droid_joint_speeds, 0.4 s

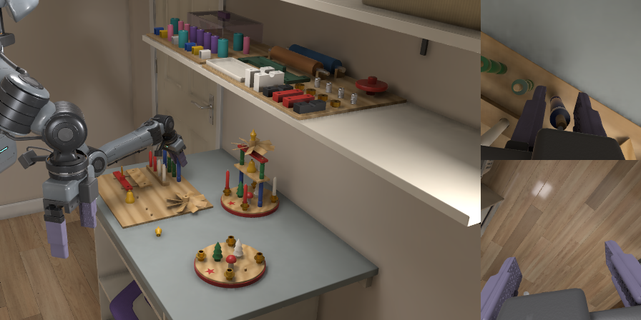R joints 141 -7 133 76 74 57 -147, 540 -374 503, 0 0 -100, 0 -100 0, 94. L joints 18 27 60 69 11 -75 -12, 328 834 98, 19 39 -90, 90 -45 0, 33. Torso joints 608. Base. Camera 1002 -1143 1043, -19 89 -41, 97 22 4

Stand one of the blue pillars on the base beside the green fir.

[0.00, 0.00, 0.00, 0.00, 0.00, 0.00, 0.00, 0.00, 0.01, 0.00, 0.01, -0.03, -0.01, 0.03, 0.00, 0.86, 0.000, 0.000, 0.000, 0.000]
